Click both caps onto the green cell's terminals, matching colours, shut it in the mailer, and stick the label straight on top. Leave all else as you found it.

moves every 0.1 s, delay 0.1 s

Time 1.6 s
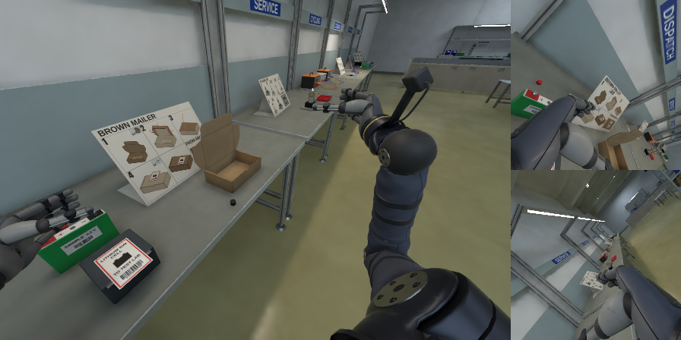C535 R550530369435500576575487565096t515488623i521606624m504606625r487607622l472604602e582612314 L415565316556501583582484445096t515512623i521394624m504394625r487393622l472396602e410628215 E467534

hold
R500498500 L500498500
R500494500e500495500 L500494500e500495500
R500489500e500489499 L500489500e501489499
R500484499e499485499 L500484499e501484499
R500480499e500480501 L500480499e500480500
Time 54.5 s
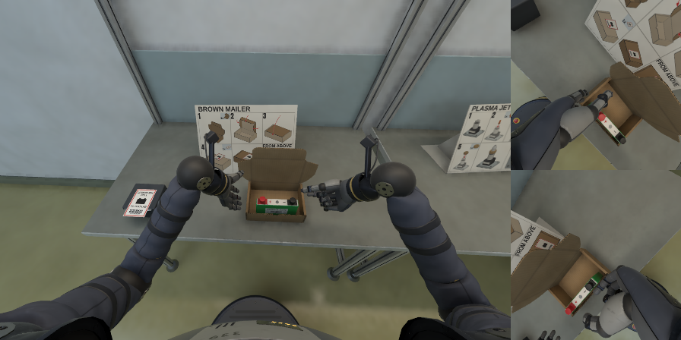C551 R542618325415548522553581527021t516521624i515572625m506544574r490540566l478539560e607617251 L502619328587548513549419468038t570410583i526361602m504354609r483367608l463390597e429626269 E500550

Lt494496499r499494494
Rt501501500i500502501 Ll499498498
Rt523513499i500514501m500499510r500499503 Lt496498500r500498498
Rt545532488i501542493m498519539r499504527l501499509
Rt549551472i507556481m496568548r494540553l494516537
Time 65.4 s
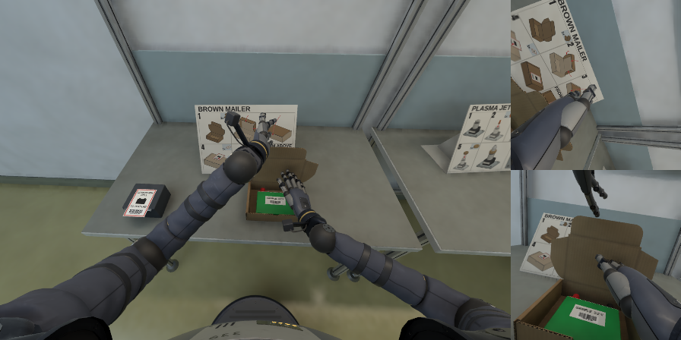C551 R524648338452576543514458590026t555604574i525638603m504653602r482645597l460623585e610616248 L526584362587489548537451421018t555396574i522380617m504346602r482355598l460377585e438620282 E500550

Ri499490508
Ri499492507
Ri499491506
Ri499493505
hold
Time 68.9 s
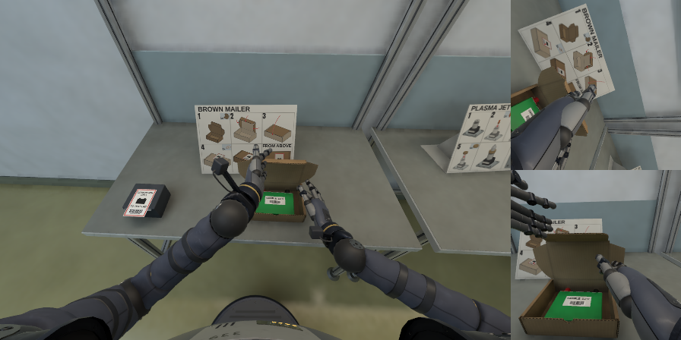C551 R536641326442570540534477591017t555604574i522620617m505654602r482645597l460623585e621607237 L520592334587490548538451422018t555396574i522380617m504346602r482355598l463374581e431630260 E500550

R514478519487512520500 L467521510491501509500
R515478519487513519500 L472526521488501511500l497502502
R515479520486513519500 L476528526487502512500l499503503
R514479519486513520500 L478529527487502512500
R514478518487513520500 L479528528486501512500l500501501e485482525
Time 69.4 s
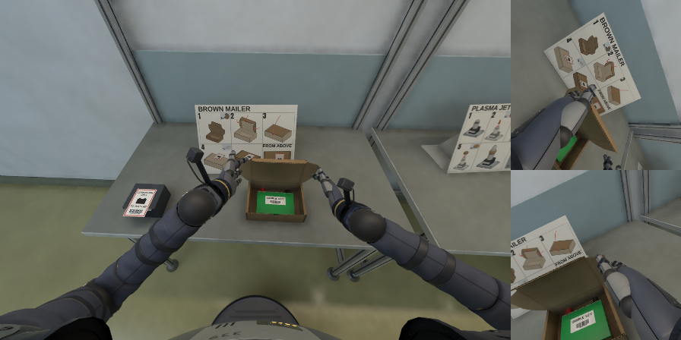C551 R544629336427556540557517580017t555604574i522620617m505654602r482645597l460623585e625601243 L503604340588513545544444430018t555396574i522380617m504346602r482355597l460376584e415624262 E500550

R513478519487512519500 L482524529487501511500e491483527
R513479521486512519500 L489519532489501508500e500486527
R511485527487510516500 L497513534491500505500e509489527
R506493537488507510500 L504507533494500503500e514491525
R499498541491503505500 L508504530496500501500e516492522
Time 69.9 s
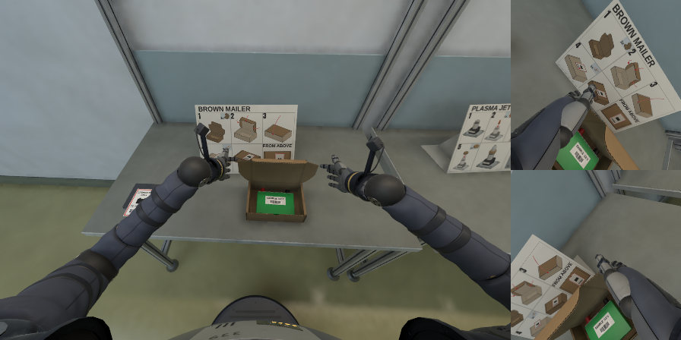C551 R551617348420539546560556557017t555604574i522620617m504654602r482645597l460623585e625598251 L496617357585537538553438442018t555396574i522380617m504346602r482355597l460377585e413617276 E500550

R493501538494501502500 L509502526497500500500
R491503531496500500500 L508501522497500500500
R492502526497500499500 L508501519
R494501518 L506500513499499501500
R497500508 L503500505
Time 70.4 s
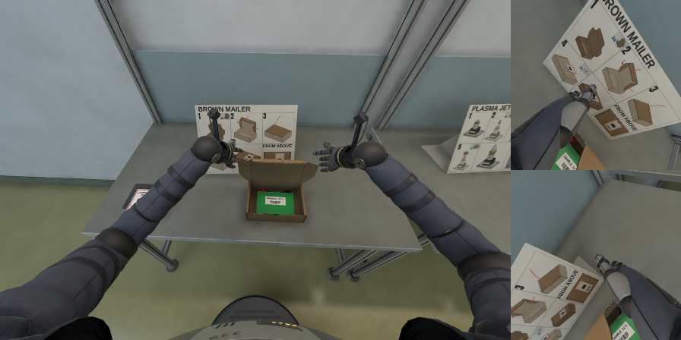C551 R548618367419540543558566548017t555604574i522620617m504654602r482645597l460623585e615602269 L500618370585540535553435446018t555396574i522380617m504346602r482355597l460377585e422613285 E500550

L500500501500500500500
L500500499
hold
hold
R494501498e500500501 L506501497
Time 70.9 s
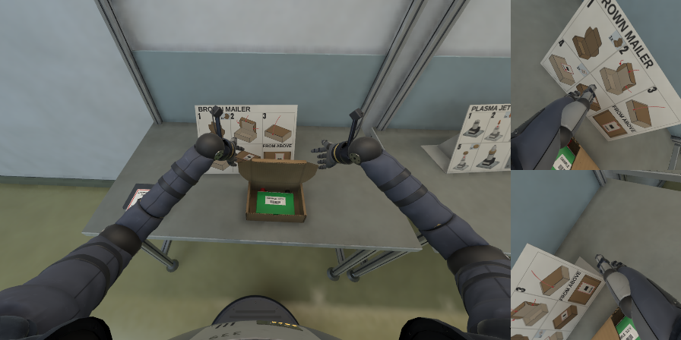C551 R547618369419541543559565548017t555604574i522620617m504654602r482645597l460623585e613602271 L501618372585540535553435446018t555396574i522380617m504346602r482355597l460377585e423613287 E500550

R488502495499500501500e498501502 L511501493500499500500
R487501490497500501500 L511501488497499500500
R489500485495501501500 L509501484494499499500
R488501486492502502500 L511501485492498498500
R485502490490502503500l500497503 L515501489490497498500l499504506
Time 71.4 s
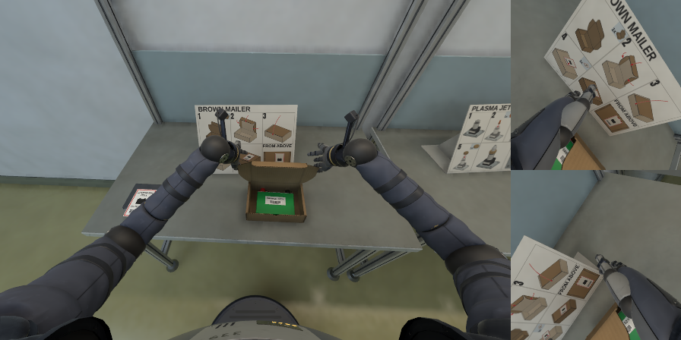C551 R543619365420542542559568545017t555604574i522620617m504654602r482645597l460625582e613603271 L504619367584542535554433450018t555396574i522380617m504346602r482355597l461375582e425614286 E500550

R482502495489503504500l500495506 L519501494488497497500l498507509
R481502499488504504500l499491510 L519502498488497497500l497509511
R483505502489504503500l499490510 L518505501489496497500l499509510e518496510
R484505502492503503500l499491509 L517505500492496497500l500504504
R488505494501503502500l500494506 L511505492501497498500l501497496
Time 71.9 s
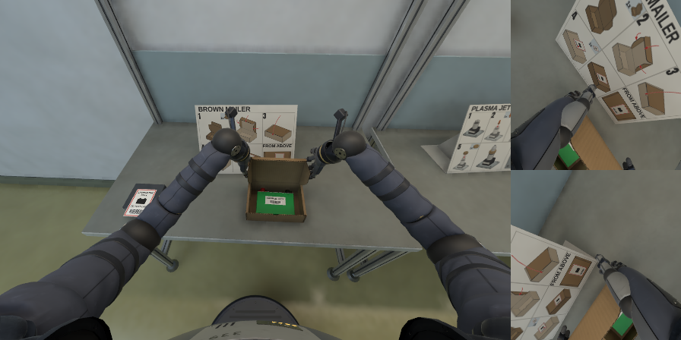C551 R535620363420547538558577527017t555604574i522620617m504654602r482645597l460621587e606604278 L512621364583547530555423468018t555396574i522380617m504346602r482355597l458379588e434612291 E500550

R493504484511502501500l501500501 L505504484511499498500l503495495
R496504478517500501500l502504497 L502504478516500498500l504495495
R497505476518500501500l502508492 L501505476518500498500i501500500l504496495
R498508477519500500500i501499500l502508490e512511463 L501508476519500498500i501501501r500501501l502496495
R498510478519500500500i501498501l501504494e510511461 L501511477520500498500i500503502r500502502l499497495
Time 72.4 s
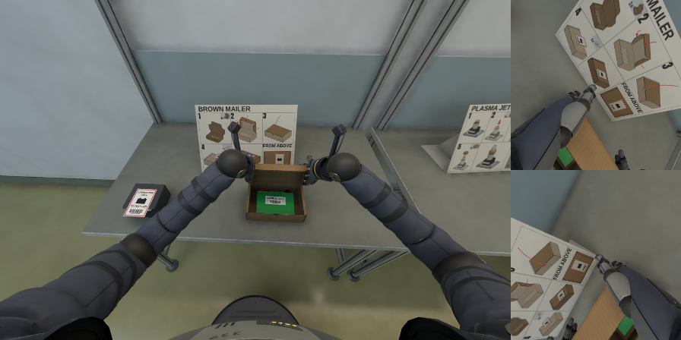C551 R532622355420538547558572539018t555604574i523621617m504654602r482645597l461622586e609609268 L514623357583539540554429456019t555396574i523380617m504346602r483354597l463376584e431619282 E500550

R498513478519500500500r500499502l499503495e504513457 L501514477520500498500i499504502r499503503l495497495
R498514478520500501500r500497505l496503495e495520450 L501516476519500497500i497503502r499503503l492498495
R499516479520500501500i499501500r500495506l494502495e483526443 L502517477519500497500i496501500r498503503l490498495e497518450
R499519481518500500500r500494507l493502495e472527440 L502519480518500498500i496498499l493499496e508520442
R500519484516501500500r499494506l498498503 L501519483516500498500i497497498r497503504l498499498e514516443
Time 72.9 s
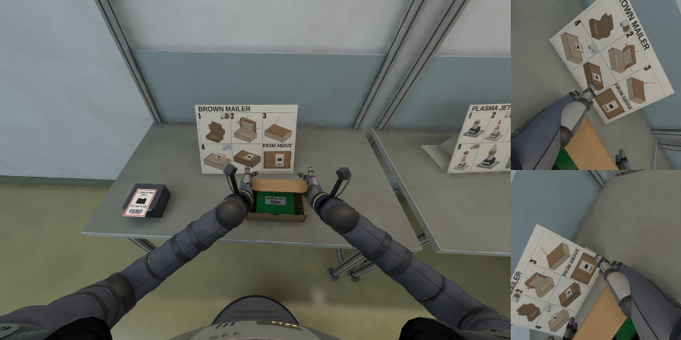C551 R531628344421520558558552562017t555604574i523619618m504654602r483646597l459628578e608618243 L514629345584520551553449433017t555396574i522383619m504346602r483355597l455372578e424628260 E500550

R499517488513500501500r497495505l503495507 L501518486513501497500i500497498r496504505l505504506e516512451
R499512494507500501500r495498501l504495508 L502512492507501498500i503497498r496504505l507505509
R499506498r493499500l506495507 Li505496498r496505505l510508511
R499502501r493499499l506492509 Li506493496l509508510
Rr496500499l506492509 Li505494496r498504503l509509509
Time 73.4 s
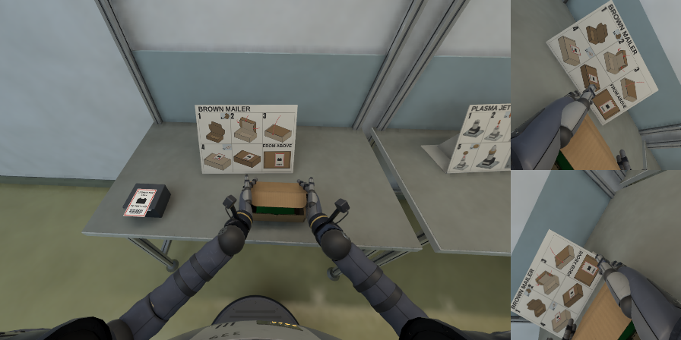C551 R531634338421510561559538571017t555604574i523619618m504654602r481644598l460624584e599624226 L513635340584510553553463424018t555396574i523380618m504346602r481356598l460376584e429633241 E500550

Ri500502499r501502499l503493506 Li502494496r500502501l504506507
Ri500506496r505502499l500498502 Li496497498r502499499l498501502
Ri499507496l496503497 Li493498498r505497497l492497497
Ri499507495r503499501l493506493 Lr506496496l488494491
Rl491507490 Li496499499r502498498l488497494
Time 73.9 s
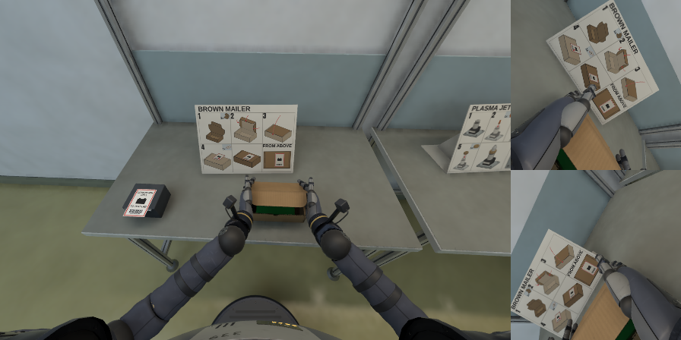C551 R531634338421510561559539571019t555604574i523622616m504654602r481645597l463620589e599624226 L514635339584510553553462424022t555396574i524373613m504346602r482356598l463380589e430633241 E500550

Ri500497502l492506490 L500501500500500499500i497499499r499500500l491498495
Ri500494504l496503495 Li496499499r497501502l498499496
Rr501499501l501500500 Ll505497496
Rr501498502l505498503 Lr497503503l511499499
Rr501498503l509497506 Lr496501500l511500503
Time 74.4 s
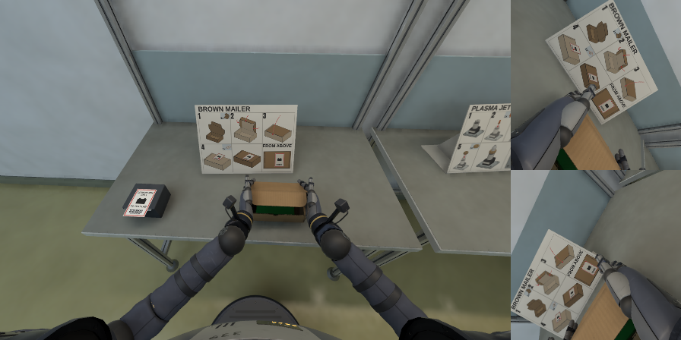C551 R531634338421510561559539571018t555604574i522621617m504654602r482645597l455627578e598624226 L514635339584509553552462424023t555396574i519371611m504346602r483353596l454377582e430633241 E500550

R499501501r500498503l510492510e497496498 Lr496499497l511502505e502495497
Rr500498503l509491511e494492496 L501501500r497501500e504490495
Ri501499501r499498502l503490510e493488495 Lr500502502l502505506e504486494
R500500499i501498501r498499501l497492507e493487495 Lr502501503l495507507e505485494
Ri500497502r499501499l490496503e492488495 Lr503500501l490506506e505486494
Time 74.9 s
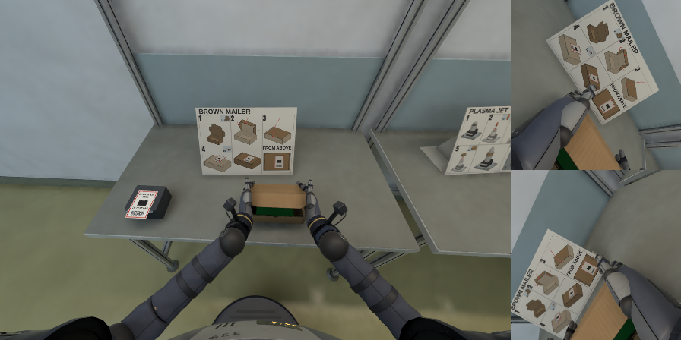C551 R531639338421510561559539570018t555604574i523621617m504654602r483643600l467620589e597625224 L513639340584510553552462424023t555396574i519371611m504346602r479355596l467376585e430634239 E500550

Rr500502498l489502497e492490496 L501500499l490504503e505488494
R499500500i499500500l488506491e494493498 Lr501499499l489501498e504491496
Ri499501499l492508488 Li498500500r500495493l493498495
R499500500500500501500i498502499r500500499l499509487 Li497500499r501495493l499496495
Ri499506496r500501498l507507491 Li497500499r500496494l508494495
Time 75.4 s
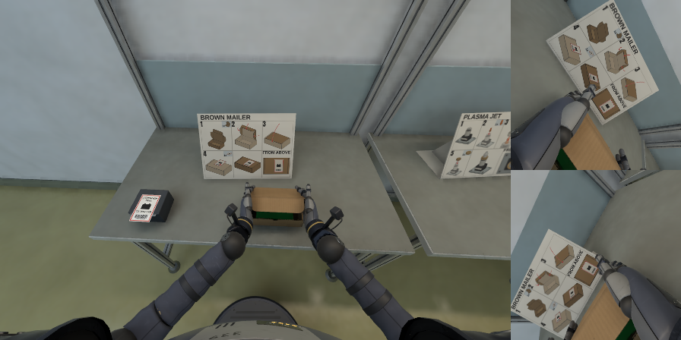C551 R531644338421509561559539571016t555604574i523618619m504654602r482645598l453622584e594626223 L514645340584509553552462424023t555396574i518371611m504346602r482354597l453381589e432634237 E500550

Ri499507496r501501498l510505495 Lr500498497l510494495
Ri500507496r501498502l511501501 Li497499499r499498498l510495494
Ri501507495r501496504l508497505 Li496500499l508496494
Ri502504497r500496505l500494508 Li496500499r500499499l505496494
Ri501496503r499496505l493490511 Lr500502503l499497495
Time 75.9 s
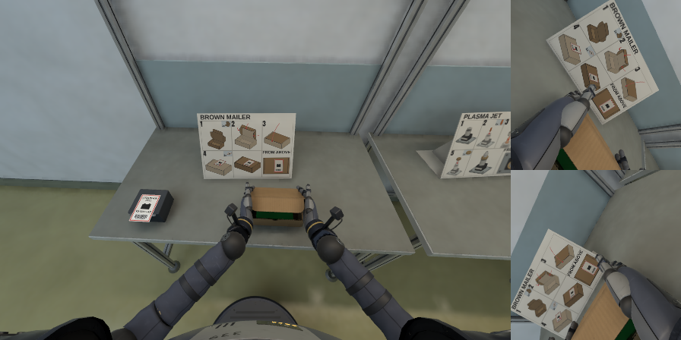C551 R531644338421509561559539571020t555604574i522626613m504654602r483645596l466627580e593626223 L514645339584509553552462424023t555396574i515370609m504346602r482352594l465374582e432634237 E500550

Ri500493505r498496505l492489511 Ll491498495
Rr497498503l492489510 Lr500501501l488498495
Rr498500501l493493505 Li504495496l494502502
R499501498499498497500r499502498l496501498 L498501498500501501500i516486487r500501501l500504506
R500503496499496493500i499499501r501502497l501509491 L494501496500502505500i516486487e492498499
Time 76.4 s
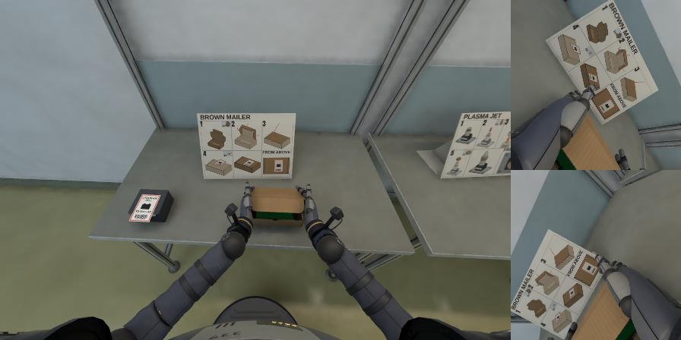C551 R531644338421509561559539571018t555604574i523621617m504654602r480643600l455615592e593626223 L514645339584509553552462424024t555396574i513369608m504346602r482353595l459371577e432634237 E500550

R500505493498493487500r502503496l508512488 L489501494500503509500i509492492r500502502l500505506e487497499
R499506490497490482500r501503496l509510488 L485501491500504514500i501499498e478494502
R499507488496488479500i498499500r501505493l508504494 L483501488500505517500i499501501l501501501
R500508488496488478500l500499501 L484500485501506518500
R500507488497487478500i498498501r500504495l497498502 L490500478501506519500
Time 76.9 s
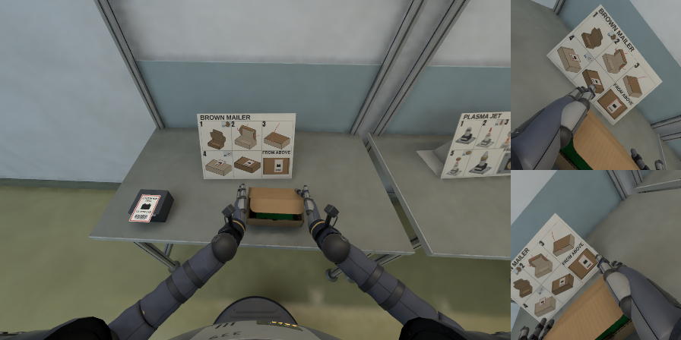C551 R531648334419534548557526578018t555604574i523620617m504654602r482644598l464628580e607619231 L507647335584527548554473420030t555396574i527357596m504346602r482355597l460378586e422632238 E500550

R501506489497486478500l496499500 L497500470501506519500e483494498
R504505491498485480500i499495503r499501498 L501499465502506519500e488496495
R506504493498484481500i499493504r500499501 L503499464502506519500
R508504494498483481500i499493504r500497503l499502497 L504500464502507519500
R508503495499482482500i499492504 L504500464501507519500
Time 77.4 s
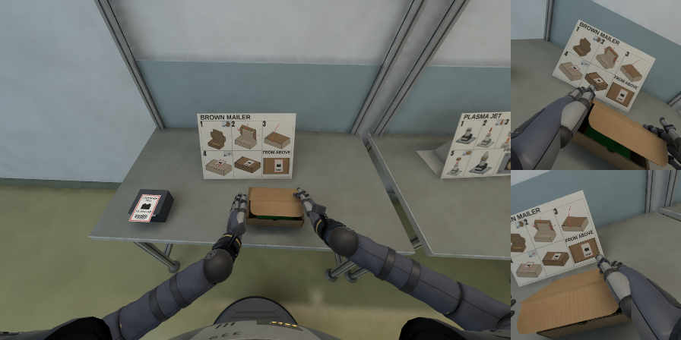C551 R533653328429567524541510591018t555604574i523621617m504654602r482647595l461623585e620607245 L505647319573555540551495414030t555396574i527357597m504346602r482355597l460377585e414629236 E500550

R507502495499481483500i498493504 L504500464501506519500e501500492
R506501495499481483500i497493504 L504500464502506518500e503501492
R506501496499481483500i497494503 L506500468502506518500e507503492
R506500496500480484500i498494503 L508500473501506519500e513505495
R506498496501479485500i500501500 L512501482501507519500
